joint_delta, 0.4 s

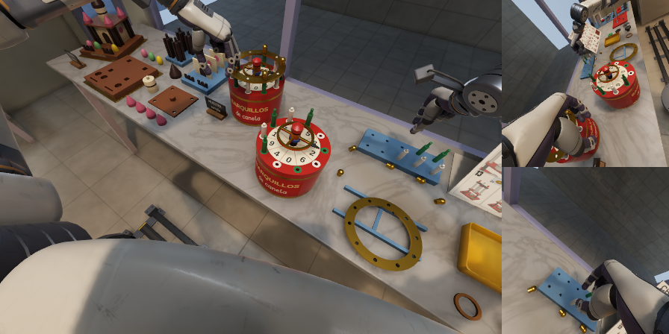R joints 69 59 -61 111 48 -85 61, 588 -301 182, 6 -1 -100, 96 -26 6, 9, tips 15 30 125, 15 64 125, 7 44 74, -10 41 66, -21 39 59. L joints 112 55 -101 92 126 -68 -42, 546 218 275, 0 0 -100, -26 96 0, 33, tips 15 -22 125, 24 -71 126, 6 -71 125, -10 -40 66, -21 -39 60. Torso joints 632. Camera 117 18 550, 53 14 -84, 26 -97 0

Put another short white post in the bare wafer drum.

R425506472421414573563499t500500500i500499500m500500500r500500499l499500500 L500500500500500499500499t500500500i500500500m500500500r500500500l500500500
